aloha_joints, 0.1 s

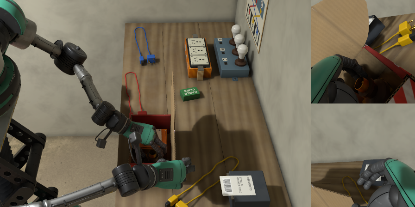R joints 45 62 -46 94 93 -31 33, 596 -217 212, 15 75 -64, 99 -13 8, 34, tips 15 22 124, 24 72 125, 6 71 125, -10 40 66, -21 39 60. L joints 48 18 -73 94 -2 -66 58, 532 -48 64, 32 4 -95, -91 31 -29, 49, tips 15 -15 125, 23 -79 125, 7 -79 126, -10 -41 65, -22 -40 58. Torso joints 321. Base. Camera 520 -1039 1155, 2 75 -66, 100 -3 0
[0.839, 0.308, -1.278, 1.641, -0.030, -1.159, 1.013, 0.51, 0.015, -0.015, 0.125, 0.023, -0.079, 0.125, 0.007, -0.079, 0.126, -0.010, -0.041, 0.065, -0.022, -0.040, 0.058, 0.790, 1.088, -0.805, 1.637, 1.629, -0.538, 0.578, 0.36, 0.015, 0.022, 0.124, 0.024, 0.072, 0.125, 0.006, 0.071, 0.125, -0.010, 0.040, 0.066, -0.021, 0.039, 0.060, 0.321, 0.000, 0.000, 0.000]

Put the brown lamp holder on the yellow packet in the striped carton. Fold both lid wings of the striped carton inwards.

[0.842, 0.309, -1.275, 1.648, -0.024, -1.165, 1.009, 0.52, 0.015, -0.015, 0.125, 0.023, -0.079, 0.125, 0.007, -0.079, 0.125, -0.010, -0.041, 0.065, -0.021, -0.040, 0.059, 0.790, 1.088, -0.805, 1.637, 1.629, -0.538, 0.578, 0.36, 0.015, 0.022, 0.124, 0.024, 0.072, 0.125, 0.006, 0.071, 0.125, -0.010, 0.041, 0.066, -0.021, 0.040, 0.060, 0.321, 0.000, 0.000, 0.000]
